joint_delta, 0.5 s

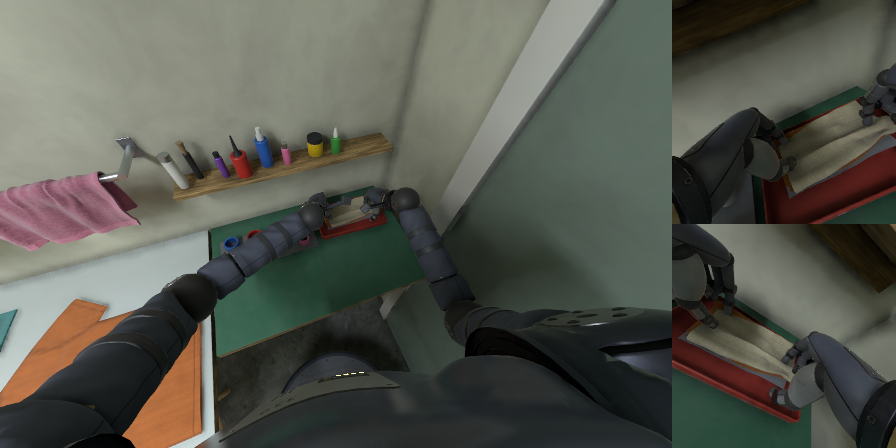R joints 14 16 -6 94 19 -62 4, 592 -249 33, 12 8 -99, 99 6 12, 28, tips 15 17 124, 15 76 126, 7 44 74, -10 40 66, -21 39 60. L joints 47 2 -71 67 6 -51 83, 623 -110 30, 16 -34 -93, -99 -6 -14, 10, tips 15 -29 124, 15 -65 126, 7 -44 74, -10 -40 66, -22 -39 60. Torso joints 730. Base. Camera 122 -17 652, 58 -14 -81, -23 -97 0

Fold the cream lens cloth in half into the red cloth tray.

R514503501517502470506499t500500500i500500500m500500500r500500500l500500500 L500500500500500500500499t500500500i501500499m500500500r500500500l501501499 B500500500
